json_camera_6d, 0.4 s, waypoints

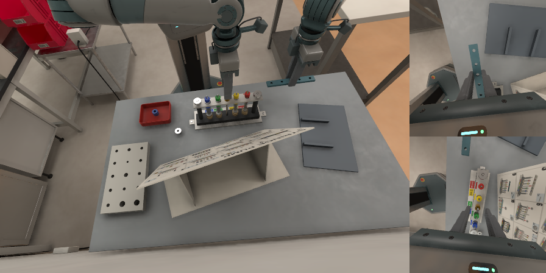R 73 -155 620, 11 46 88, 7 88 -46, 44. L 318 -210 692, 10 45 88, 7 88 -46, 23. Camera 659, -10 -46 -88
{"right": {"position": [0.073, -0.155, 0.620], "rotation": [0.992, -0.113, -0.063, 0.072, 0.882, -0.465], "gripper": 0.044}, "left": {"position": [0.318, -0.210, 0.692], "rotation": [0.992, -0.113, -0.059, 0.073, 0.884, -0.462], "gripper": 0.023}}

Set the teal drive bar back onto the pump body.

{"right": {"position": [0.013, -0.147, 0.600], "rotation": [0.992, -0.111, -0.062, 0.069, 0.881, -0.468], "gripper": 0.044}, "left": {"position": [0.220, -0.207, 0.629], "rotation": [0.992, -0.112, -0.059, 0.072, 0.883, -0.463], "gripper": 0.013}}
